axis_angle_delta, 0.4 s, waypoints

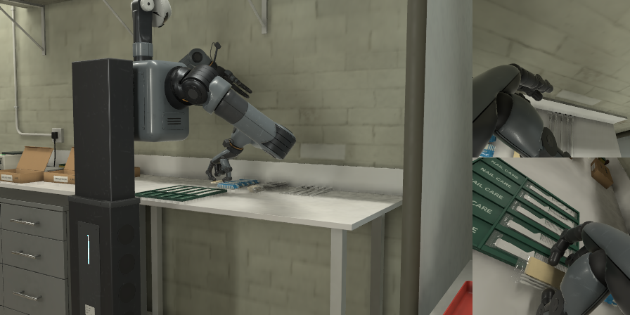R 427 3 53, -3 -1 -100, 7 100 -1, 18, tips 17 23 108, 26 69 109, 6 45 63, -13 42 57. L 592 22 418, 7 -86 -50, -90 -28 35, 96, tips 17 13 122, 29 -106 123, 6 -107 125, -18 -107 121. Base. Camera -1078 -1301 308, 77 63 -8, 63 -78 0

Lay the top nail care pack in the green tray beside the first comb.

right position: -10.6 2.3 -1.3; rotation: 0.85 -0.28 -0.45 0.2; gripper: 0.2; thumb: 0.1 0.8 -0.2; index: 0.0 -0.9 -0.3; middle: 0.0 0.0 0.0; ring: 0.0 0.0 0.0
left position: 0.0 0.0 0.1; rotation: 0.44 -0.61 0.65 0.1
